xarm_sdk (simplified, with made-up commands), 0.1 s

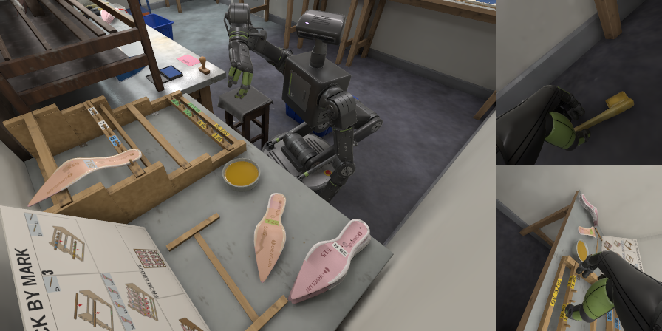R 483 155 949, 44 1 -90, -2 100 0, 59, tips 13 10 125, 21 84 126, 4 85 126, -10 40 66, -21 39 60. L 167 463 37, 16 8 -98, -7 -99 -9, 25, tips 15 -27 125, 21 -67 125, 4 -66 126, -13 -67 122, -28 -70 110. Base. Camera 760 840 1387, -28 -60 -75, -90 43 -1
right.set_servo_cartesian([483.5, 155.1, 948.7, -179.8, 25.9, -178.6])
right.set_gripper_position(523)
right.move_thumb(13.0, 10.1, 124.7)
right.move_index(21.2, 83.9, 125.7)
right.move_middle(3.9, 84.7, 125.7)
right.move_ring(-9.7, 40.2, 66.4)
right.move_little(-21.4, 39.0, 60.1)
left.set_servo_cartesian([167.2, 463.2, 36.6, -174.9, -9.0, -4.6])
left.set_gripper_position(220)
left.move_thumb(14.9, -26.7, 124.7)
left.move_index(21.1, -66.7, 125.2)
left.move_middle(4.1, -66.5, 125.9)
left.move_ring(-12.6, -67.3, 122.0)
left.move_little(-27.9, -69.6, 109.6)
base.move(0.0, 0.0, 0.0)

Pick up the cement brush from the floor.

right.set_servo_cartesian([483.5, 155.1, 948.6, -179.8, 25.8, -178.6])
right.set_gripper_position(521)
right.move_thumb(12.9, 10.4, 124.7)
right.move_index(20.8, 84.3, 126.0)
right.move_middle(4.4, 85.3, 125.9)
right.move_ring(-9.8, 40.2, 65.6)
right.move_little(-21.2, 39.0, 60.2)
left.set_servo_cartesian([167.2, 463.2, 35.6, -174.9, -9.0, -4.6])
left.set_gripper_position(221)
left.move_thumb(15.0, -26.8, 124.7)
left.move_index(21.4, -67.2, 125.0)
left.move_ring(-12.6, -67.4, 122.0)
left.move_little(-27.9, -69.7, 109.6)
base.move(-0.2, 0.0, 0.0)
